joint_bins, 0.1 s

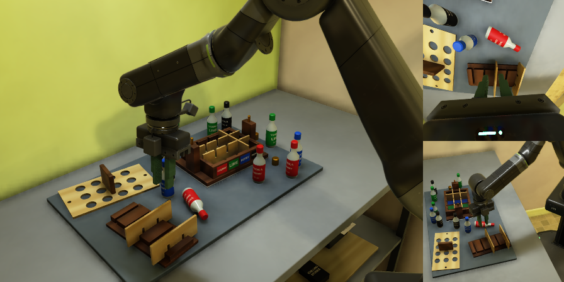R joints 26 49 68 8 63 89, 571 -291 121, 5 10 -99, -88 48 0, 22. Torso joints 507. Base. Camera 396 431 621, 8 -87 -48, -100 -8 -2

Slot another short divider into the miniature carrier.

122 129 130 128 124 141 52 128 128 128 128
